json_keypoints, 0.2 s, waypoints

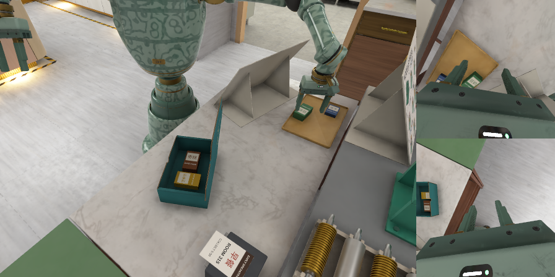R 583 -271 372, 41 6 -91, 15 -99 0, 42. L 395 626 154, 1 0 -100, -4 -100 0, 77. Base. Camera 1133 322 702, -70 -7 -71, -10 99 0
{"right": {"points": [534.5, -278.8, 480.9, 578.7, -240.6, 371.5, 588.2, -302.3, 371.6]}, "left": {"points": [393.7, 626.7, 273.9, 393.3, 577.9, 154.0, 397.1, 675.0, 153.8]}, "base": [0.0, 0.0, 0.000]}

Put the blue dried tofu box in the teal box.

{"right": {"points": [534.3, -278.8, 481.0, 578.5, -240.6, 371.6, 588.0, -302.4, 371.7]}, "left": {"points": [353.5, 674.9, 262.9, 372.2, 633.4, 141.7, 352.3, 728.4, 145.0]}}
